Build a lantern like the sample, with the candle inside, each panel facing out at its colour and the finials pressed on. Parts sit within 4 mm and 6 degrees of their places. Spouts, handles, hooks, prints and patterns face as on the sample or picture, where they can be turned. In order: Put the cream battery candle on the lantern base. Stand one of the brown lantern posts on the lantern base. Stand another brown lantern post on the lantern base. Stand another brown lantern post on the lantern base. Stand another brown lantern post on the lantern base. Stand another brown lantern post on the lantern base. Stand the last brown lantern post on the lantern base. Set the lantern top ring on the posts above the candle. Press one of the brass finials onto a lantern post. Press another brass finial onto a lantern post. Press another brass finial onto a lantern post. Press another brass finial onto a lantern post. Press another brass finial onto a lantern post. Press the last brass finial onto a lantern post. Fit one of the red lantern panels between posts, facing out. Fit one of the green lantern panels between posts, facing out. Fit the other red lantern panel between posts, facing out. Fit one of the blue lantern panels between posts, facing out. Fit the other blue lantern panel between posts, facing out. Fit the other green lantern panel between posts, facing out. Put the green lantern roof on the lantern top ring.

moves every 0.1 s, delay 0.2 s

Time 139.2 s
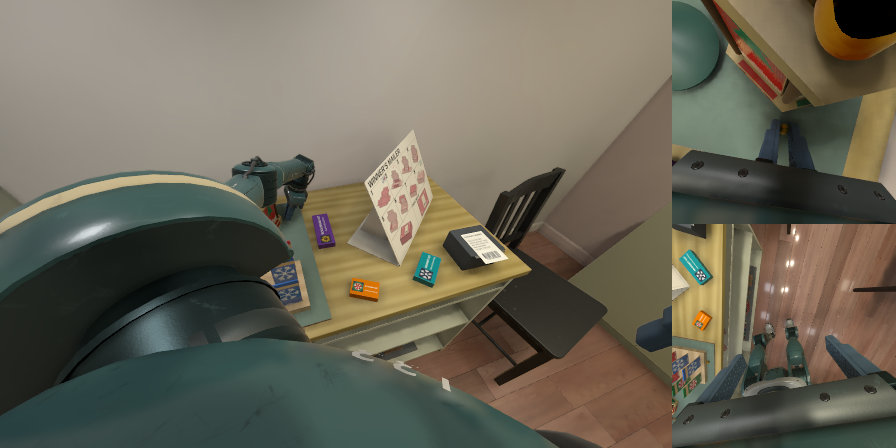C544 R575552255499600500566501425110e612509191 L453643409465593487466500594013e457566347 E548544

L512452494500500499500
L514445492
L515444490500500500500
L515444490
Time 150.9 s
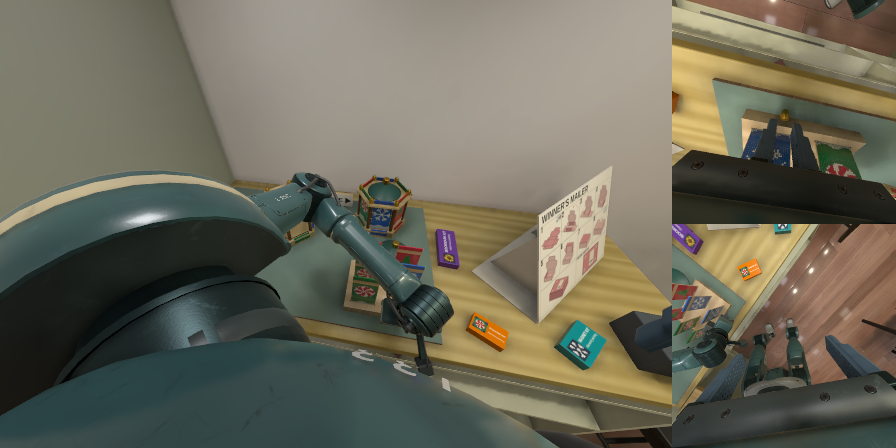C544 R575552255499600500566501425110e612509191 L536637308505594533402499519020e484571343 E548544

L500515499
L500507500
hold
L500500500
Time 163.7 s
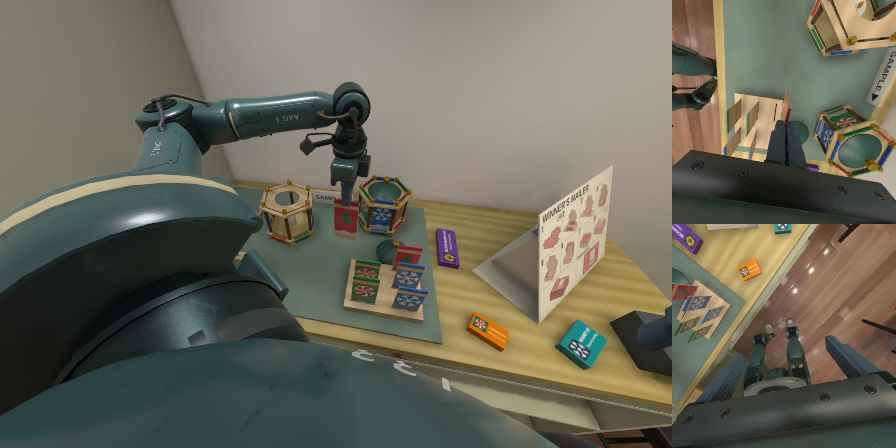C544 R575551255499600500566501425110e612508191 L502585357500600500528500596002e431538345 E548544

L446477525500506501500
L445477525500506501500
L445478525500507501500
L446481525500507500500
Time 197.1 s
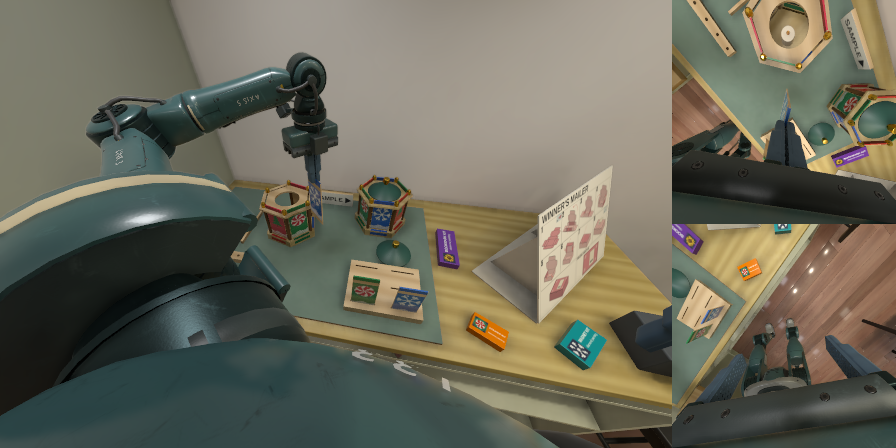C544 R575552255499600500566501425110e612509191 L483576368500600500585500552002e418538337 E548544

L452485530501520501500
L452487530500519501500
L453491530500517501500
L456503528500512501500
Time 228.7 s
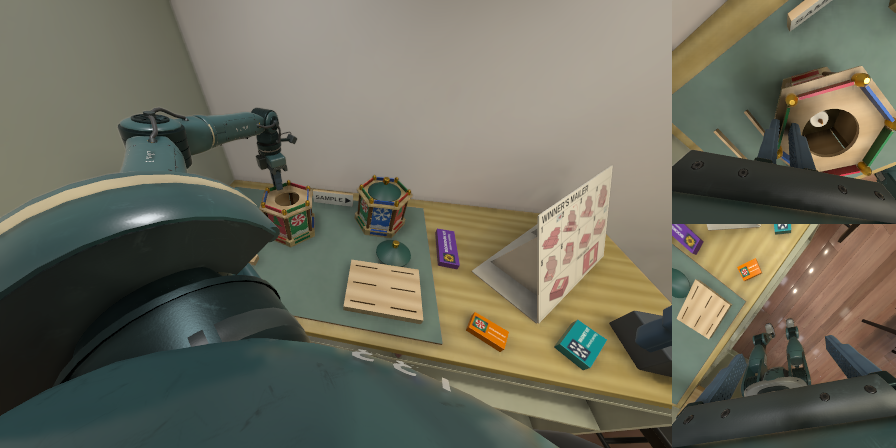C544 R575552255499600500566501425110e612509191 L449611409500600499556499417015e424542341 E548544

L501486499
L509478496500502500500
L528476488500506500500
L544482480500512500500
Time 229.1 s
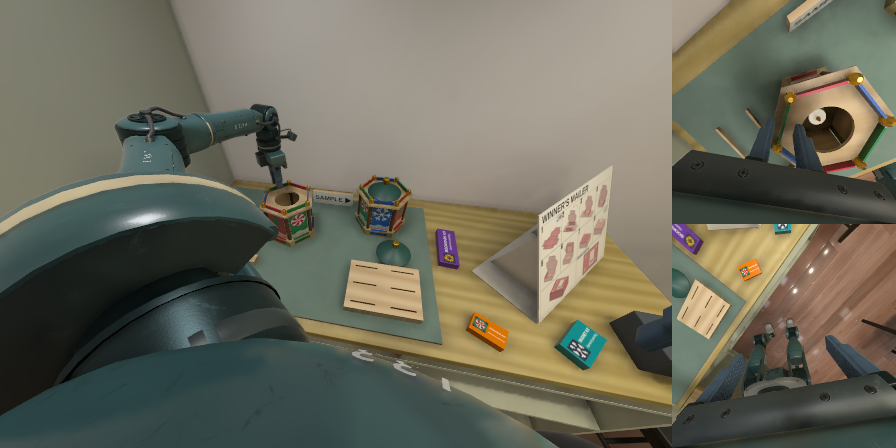C544 R575552255499600500566501425110e612509191 L450608409500600499555500417031e423542341 E548544

L554490476500518500500
L556497474500523500500
L558501473500525500500
L557502473500526500500
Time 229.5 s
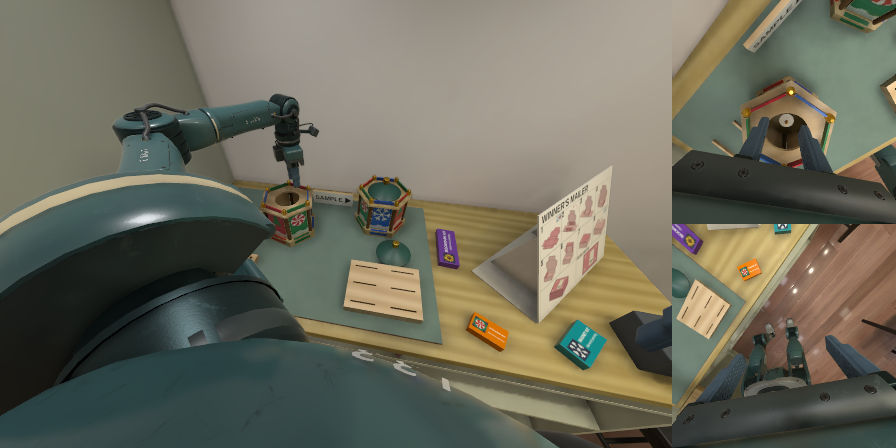C544 R575552255499600500566501425110e612509191 L469601400499600500537500407042e423541341 E548544

L557503474499526499500
L557503474499526499500e527501513
L557502474500525499500e531500513
L558501473500525500500e534501512
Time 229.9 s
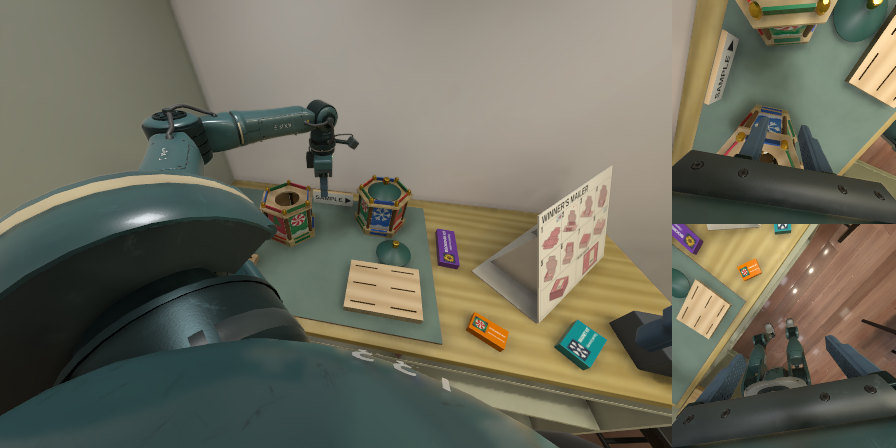C544 R575552255499600500566501425110e612509191 L493602389500600500500500400042e431542345 E548544

L556502473500525500500e537503511
L556503473500526499500e541504510
L556505474499525499500e541504507
L555511474499525499500
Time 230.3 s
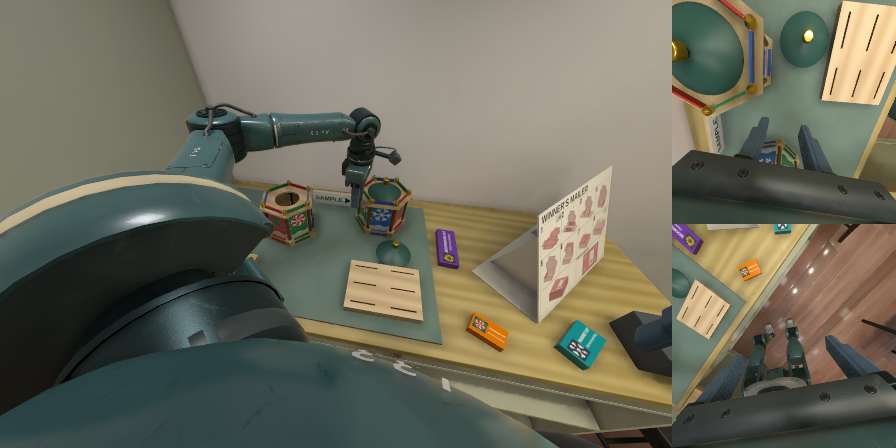C544 R575552255499600500566501425110e612509191 L517603378499600500463500407042e446543350 E548544

L551521476500525500500
L541534480500522500500
L528545486500516499500
L516547493500509499500
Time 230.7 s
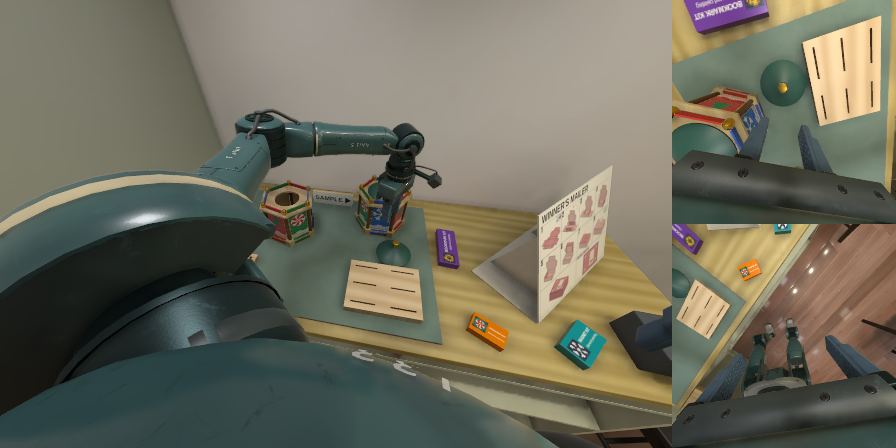C544 R575552255499600500566501425110e612509191 L541611366499600499429499430042e468547352 E548544

L507537497
L502523499
L499511500
hold
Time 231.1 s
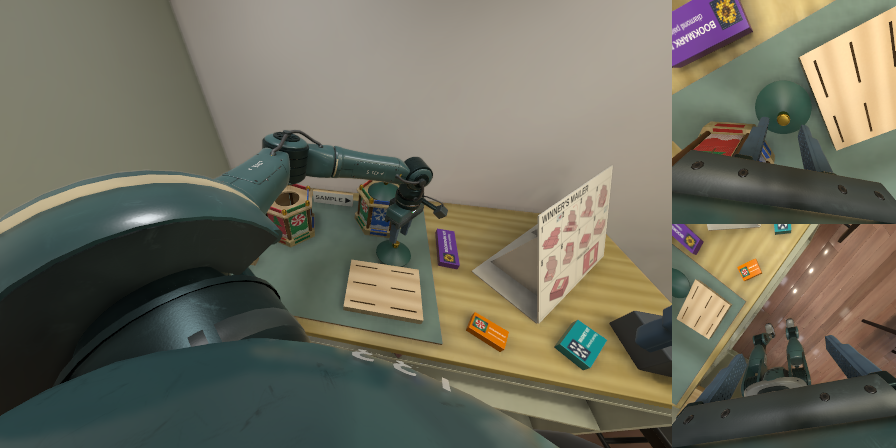C544 R575552255499600500566501425110e612509191 L545627364500600499423499436042e474554351 E548544

hold
hold
L500507501501501500493
L500515501501501501500
L500517501
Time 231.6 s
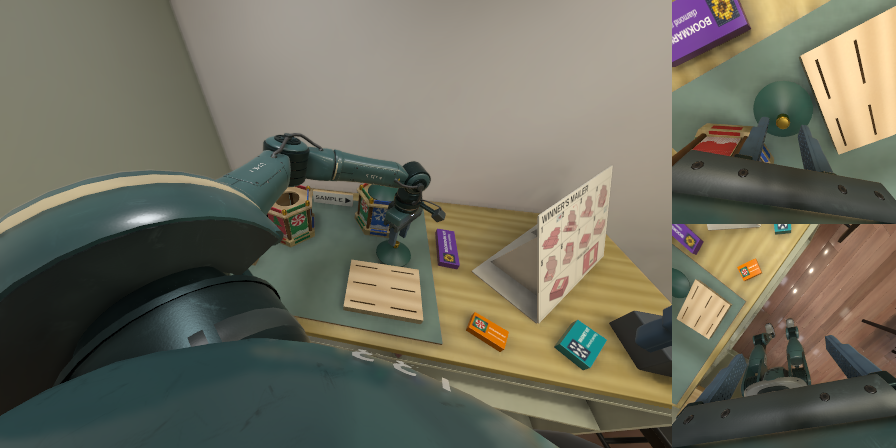C544 R575552255499600500566501425110e612509191 L545628364500600499423500436042e474555351 E548544

L500513500
L500508500
hold
hold
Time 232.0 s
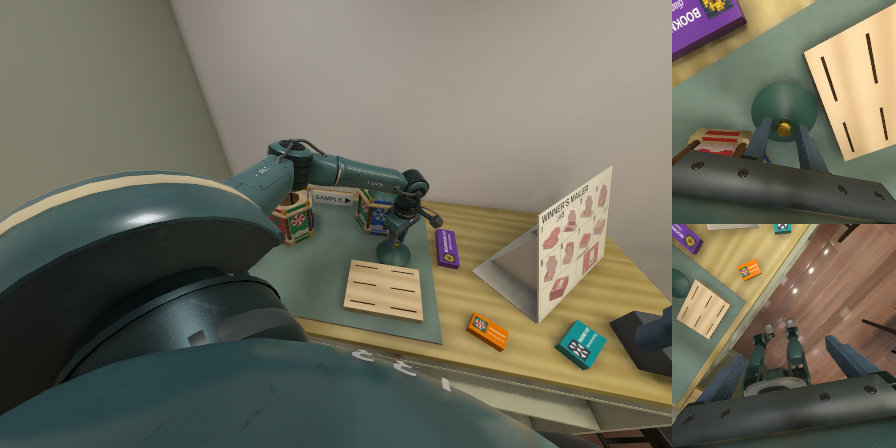C544 R575552255499600500566501425110e612509191 L545634365499600500423500436035e476557350 E548544

L500500500500500500465
hold
hold
hold
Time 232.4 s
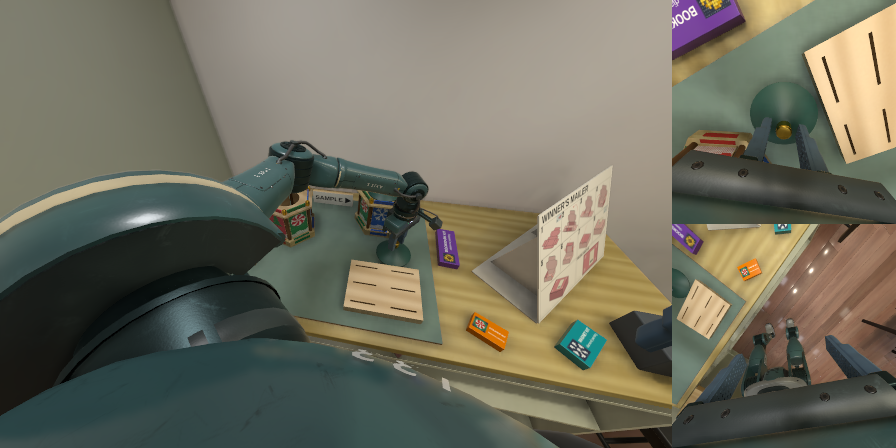C544 R575552255499600500566501425110e612509191 L545634365499600500423500436031e476558350 E548544

hold
hold
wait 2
L500488500
L500474500
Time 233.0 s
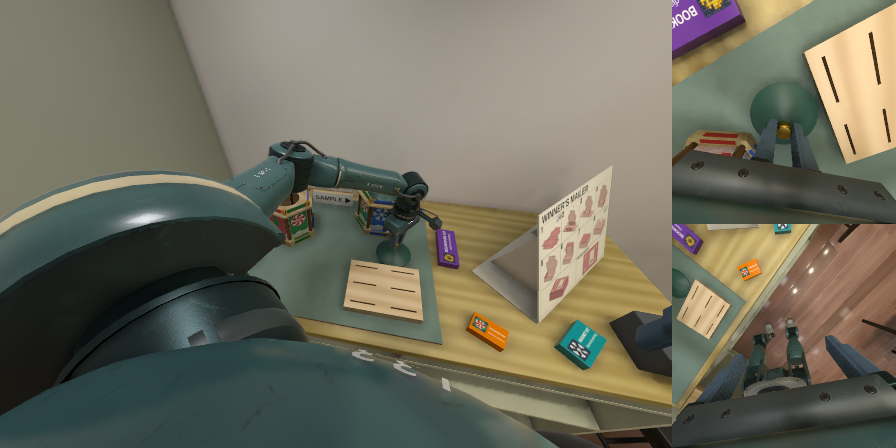C544 R575552255499600500566501425110e612509191 L545634365499600500423500436020e476558350 E548544

L499457501
L497447501e489476505
L495441502e490472505
L492439503
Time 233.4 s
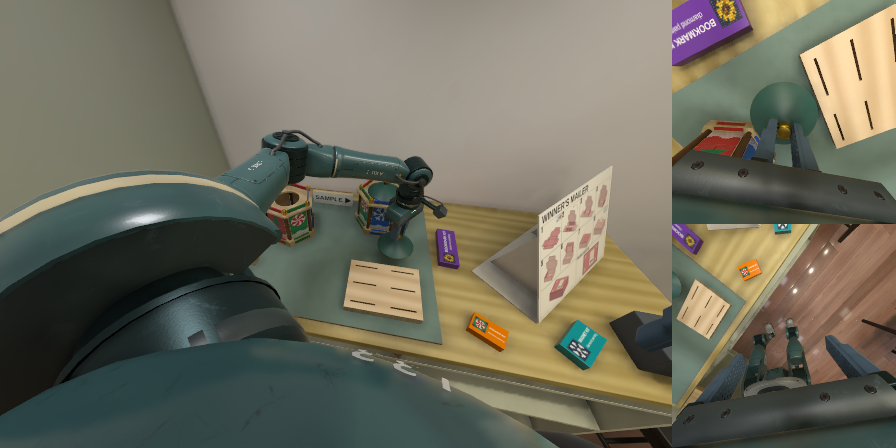C544 R575552255499600500566501425110e612509191 L544619365500600500423500436020e473551351 E548544

L487441505
L482444507
L471450511
L461461514
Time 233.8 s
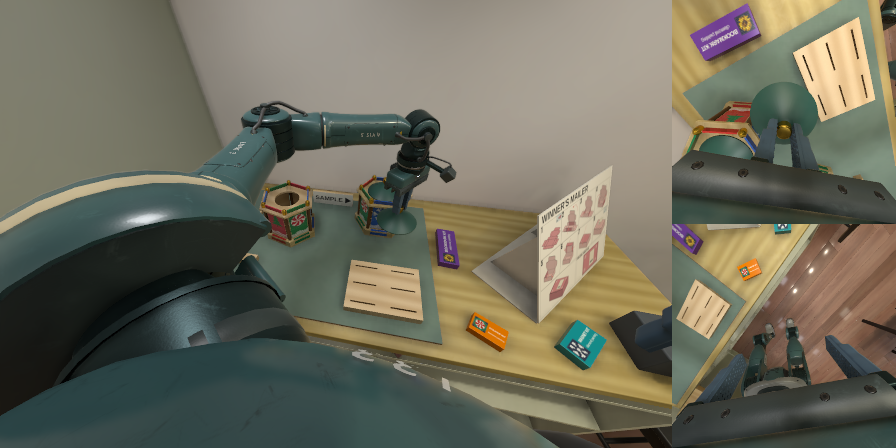C544 R575552255499600500566501425110e612509191 L539594367499600500423500436020e466540353 E548544

L451478518
L445493520
L443502521
L442505521
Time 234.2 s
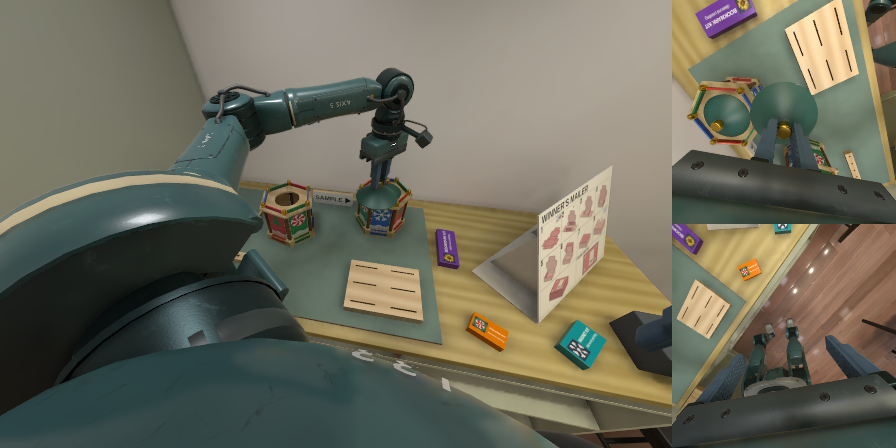C544 R575552255499600500566501425110e612509191 L523583373500600500423500436020e455537352 E548544

L443506520
L443506520501500501500
L442506520
L443506520
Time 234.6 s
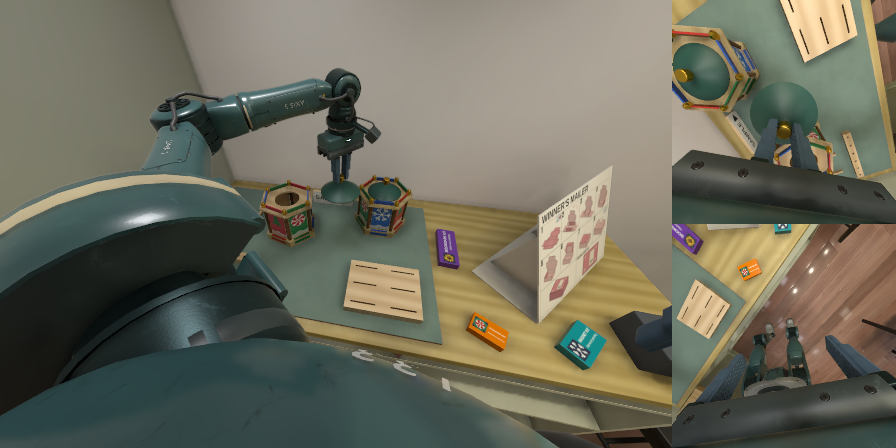C544 R575552255499600500566501425110e612509191 L499585381500600500423500436020e436538347 E548544

L443506520
L443508520
L448515518
L456521515
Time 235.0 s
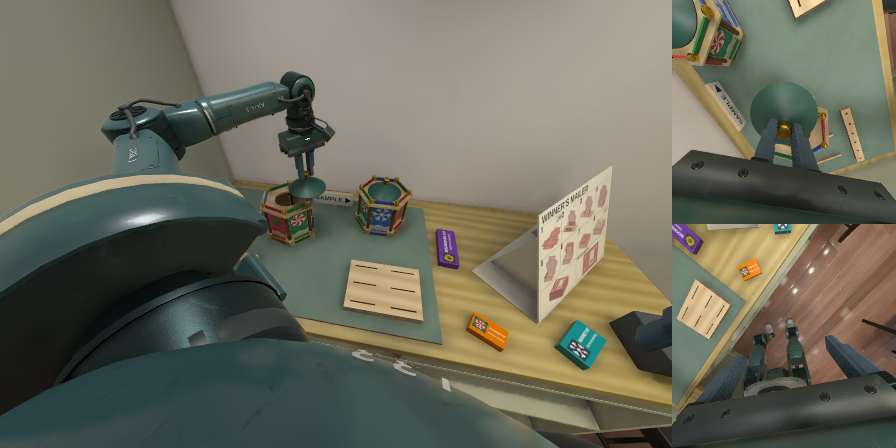C544 R575552255499600500566501425110e612509191 L474588390500600500423500436020e422539340 E548544

L473523509
L490520504
L498512501
hold
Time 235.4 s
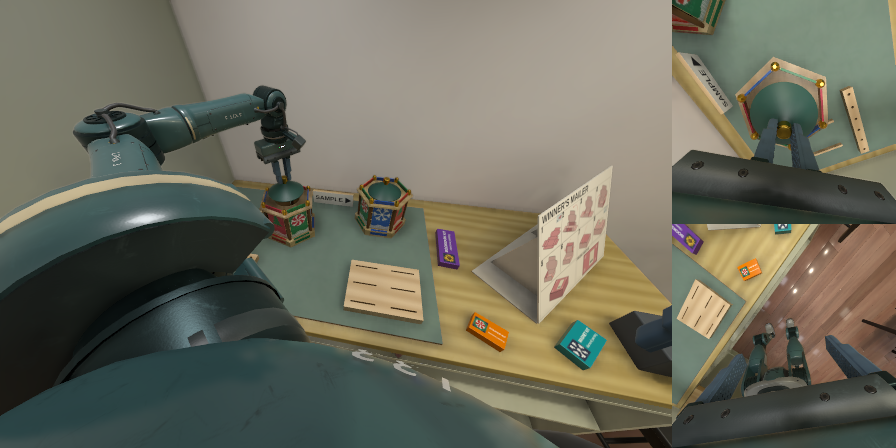C544 R575552255499600500566501425110e613509191 L459597395500600500423500436020e415539335 E548544

hold
L500500500
hold
L501502500
L501503499
L500504499500500499500
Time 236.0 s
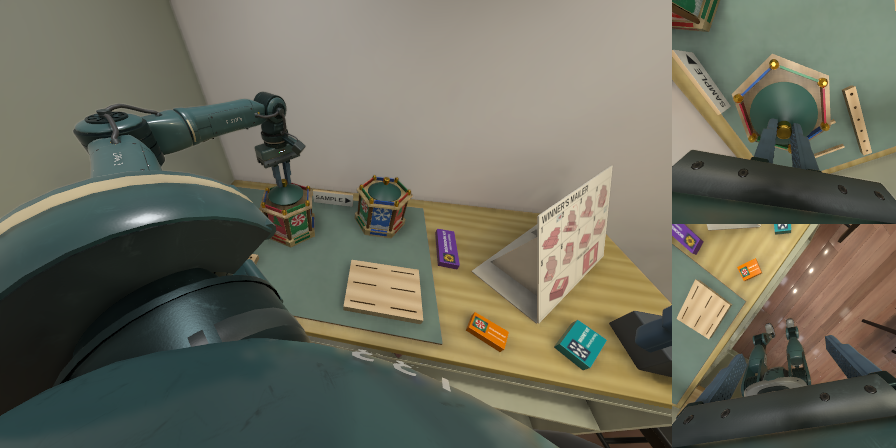C544 R575552255499600500566501425110e612509191 L459599395499600500423500436020e415539335 E548544

L500504499
L500505500
L500506500
L500506500
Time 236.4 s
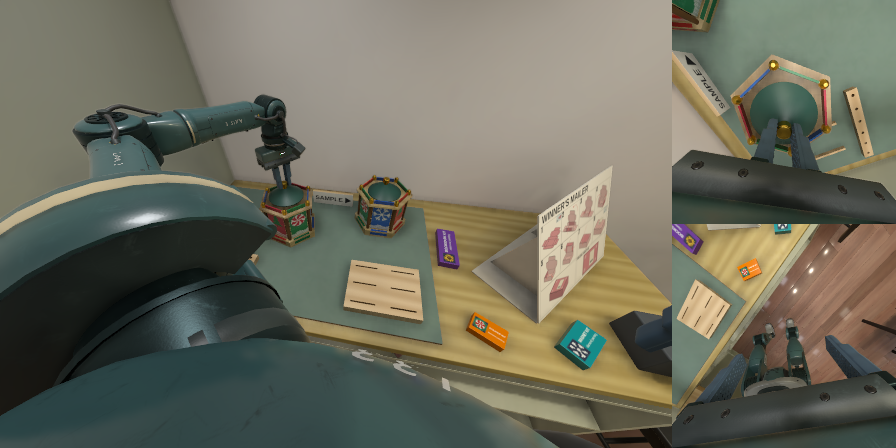C544 R575552255499600500566501425110e612509191 L459600395500600500423500436020e415539335 E548544

L500505500
hold
hold
hold
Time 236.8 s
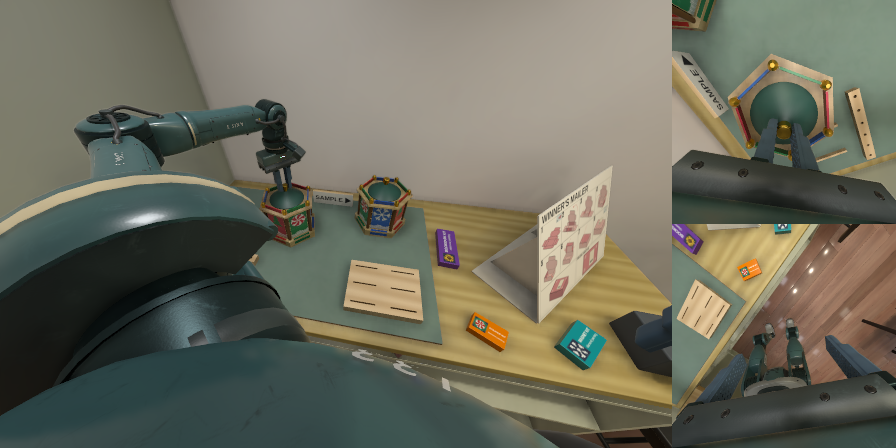C544 R575552255499600500566501425110e612509191 L459603395500600500423500436020e415540335 E548544

L500502500501500500513
hold
hold
hold
L500499500
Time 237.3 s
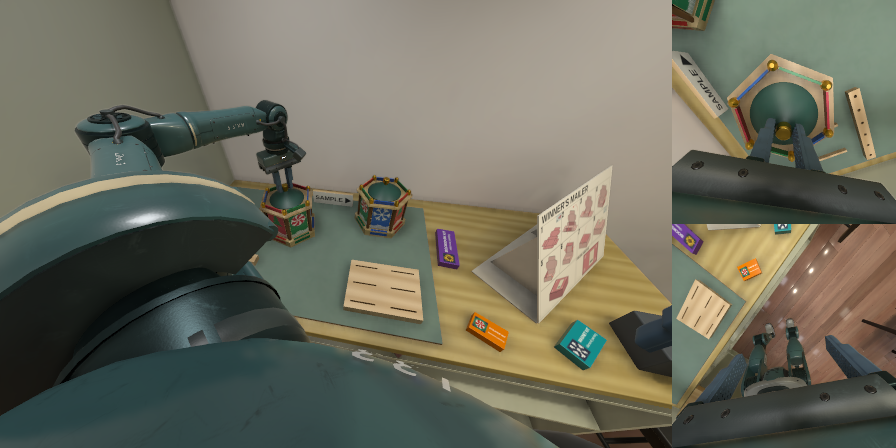C544 R575552255499600500566501425110e612509191 L459603395500600501423500436030e415540335 E548544

hold
L500493500500500500527
L500483500
L496472493
L487464479e480499483
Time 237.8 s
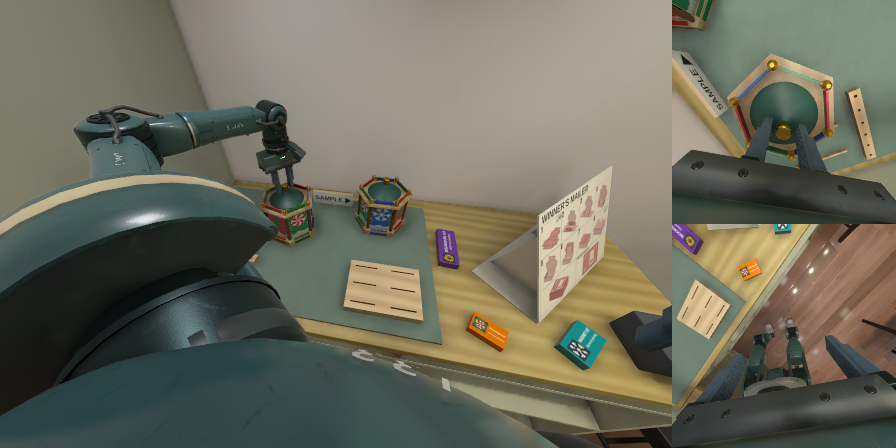C544 R575552255499600500566501425110e612509191 L459601395500600501423501436038e415539335 E548544

Re501502500 L478465465e472501472
L472474456e467503464
L471484452e467503458
L471493452e470502456
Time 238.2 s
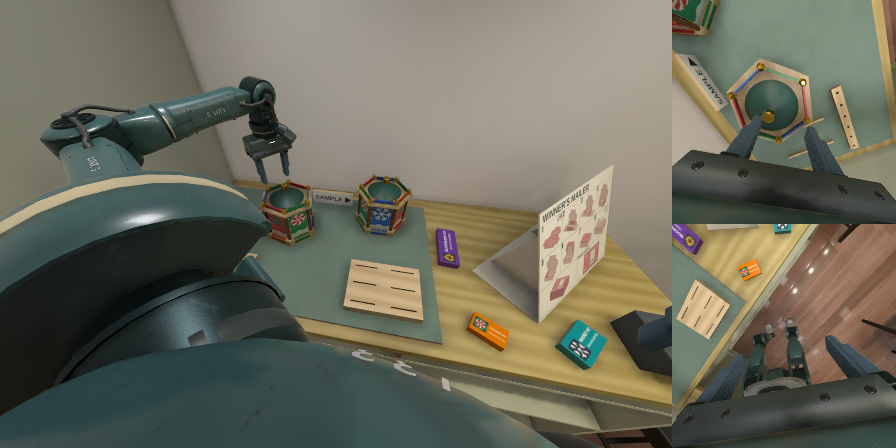C544 R575551255499600500566501425110e612509191 L454589387500600501423501436060e408539328 E548544

L476501461e478503462
L485511475
L493513488
L497508496
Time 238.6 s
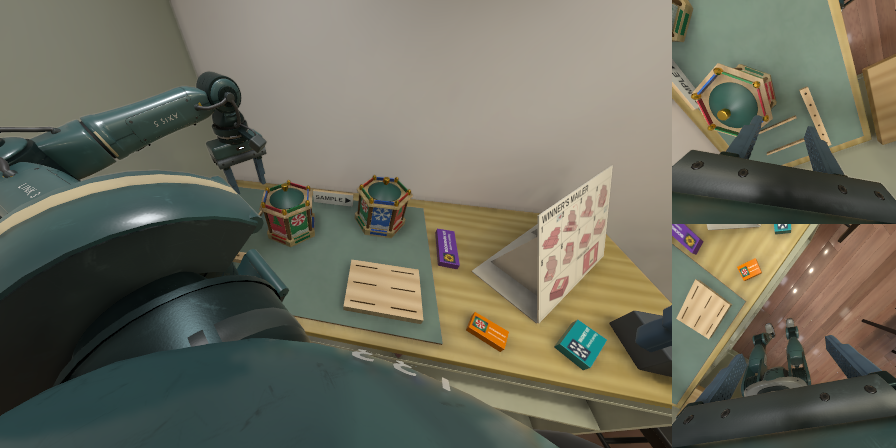C544 R575552255499600500566501425110e613509192 L443585368500600501423501436060e395540311 E548544

hold
hold
hold
hold
